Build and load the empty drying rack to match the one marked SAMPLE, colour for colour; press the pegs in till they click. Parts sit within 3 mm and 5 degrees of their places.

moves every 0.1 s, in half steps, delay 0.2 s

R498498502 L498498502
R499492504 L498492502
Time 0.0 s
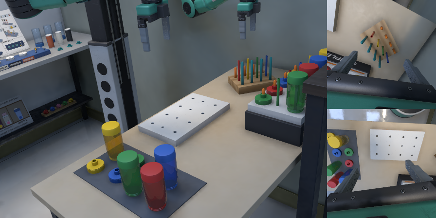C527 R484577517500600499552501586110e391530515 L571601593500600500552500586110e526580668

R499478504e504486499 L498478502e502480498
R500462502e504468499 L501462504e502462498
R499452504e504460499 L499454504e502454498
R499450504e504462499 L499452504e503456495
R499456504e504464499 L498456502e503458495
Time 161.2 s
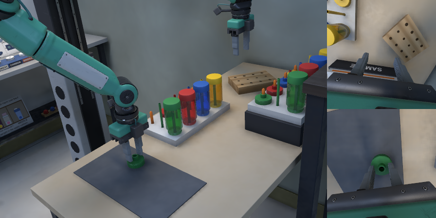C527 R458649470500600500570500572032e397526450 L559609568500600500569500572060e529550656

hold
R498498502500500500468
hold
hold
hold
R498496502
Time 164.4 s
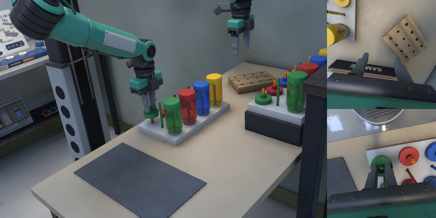C527 R470638521500600499569500572018e418534462 L559609568500600500569500572060e529550656

R498526500
R498516498
R498506500
hold
hold
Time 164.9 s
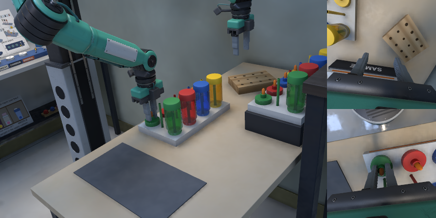C527 R471644521501600499569500572018e418537464 L559609568500600500569500572060e529550656

R498500500500500500510
hold
hold
hold
R496484501
R498460500
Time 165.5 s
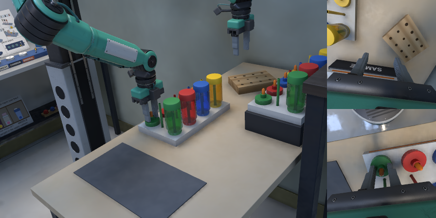C527 R471644521501600499569500572028e418538464 L559609568500600500569500572060e529550656

R498436490
R495420474
R493420454500500500532e483440456
R491430434
R491442422500500502500
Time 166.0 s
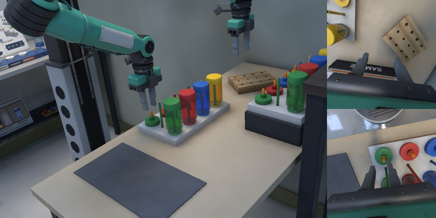C527 R470627515501600499569500572038e415527456 L559609568500600500569500572060e529550656

R492450416
R491454412
R489456411
R489458411
R491462410
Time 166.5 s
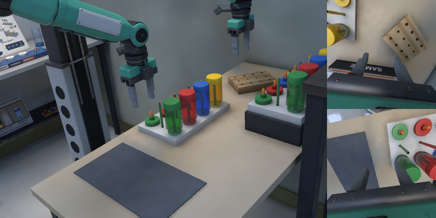C527 R468613492500600500569500572060e402512446 L559609568500600500569500572060e529550656

R492474418
R493492432
R493502454500502500500
R496502480
hold
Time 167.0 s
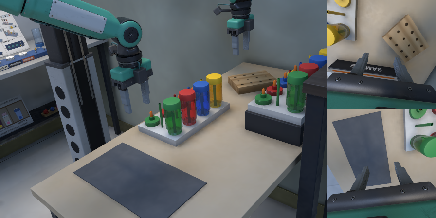C527 R466608471500600500570500572060e392505442 L559609568500600500569500572060e529550656

hold
hold
R498498502
hold
hold
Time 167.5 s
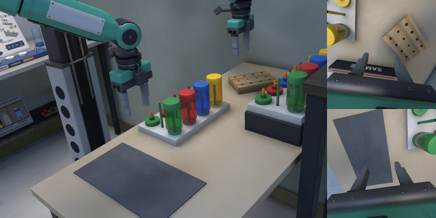C527 R466609471500600500570500572060e392505442 L559609568500600500569500572060e529550656

hold
hold
hold
hold
hold
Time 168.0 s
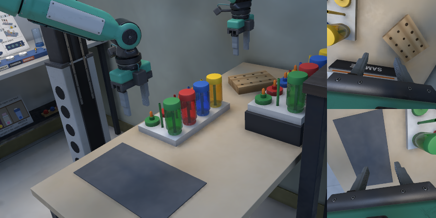C527 R466608471500600500570500572060e392505442 L559609568500600500569500572060e529550656

done
